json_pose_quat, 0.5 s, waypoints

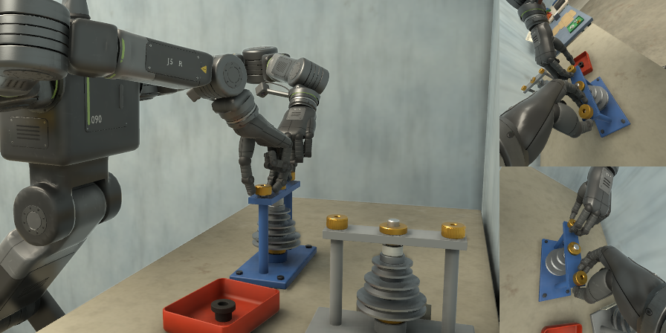R 459 -78 979, -1 0 -100, 53 85 -1, 34, tips 14 22 125, 23 70 125, 7 72 126, -10 40 60, -22 39 56. L 462 79 978, 0 0 -100, 0 100 0, 34, tips 16 -22 124, 24 -71 125, 7 -72 125, -10 -41 63, -22 -40 57. Base. Camera 781 -1010 1168, -34 93 -15, 94 35 -1
{"right": {"position": [0.459, -0.078, 0.979], "rotation": [0.002, -0.277, -0.961, 0.003], "gripper": 0.034, "thumb": [0.014, 0.022, 0.125], "index": [0.023, 0.070, 0.125], "middle": [0.007, 0.072, 0.126], "ring": [-0.010, 0.040, 0.060], "little": [-0.022, 0.039, 0.056]}, "left": {"position": [0.462, 0.079, 0.978], "rotation": [0.000, 0.001, -1.000, -0.001], "gripper": 0.034, "thumb": [0.016, -0.022, 0.124], "index": [0.024, -0.071, 0.125], "middle": [0.007, -0.072, 0.125], "ring": [-0.010, -0.041, 0.063], "little": [-0.022, -0.040, 0.057]}, "base": [0.000, 0.000, 0.000]}

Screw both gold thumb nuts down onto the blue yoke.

{"right": {"position": [0.460, -0.077, 0.979], "rotation": [0.000, 0.053, -0.999, 0.000], "index": [0.023, 0.071, 0.126], "middle": [0.007, 0.071, 0.126], "ring": [-0.010, 0.039, 0.064], "little": [-0.022, 0.039, 0.059]}, "left": {"rotation": [0.000, 0.325, -0.946, -0.002], "gripper": 0.035, "thumb": [0.015, -0.022, 0.124], "ring": [-0.010, -0.040, 0.065], "little": [-0.021, -0.039, 0.059]}}
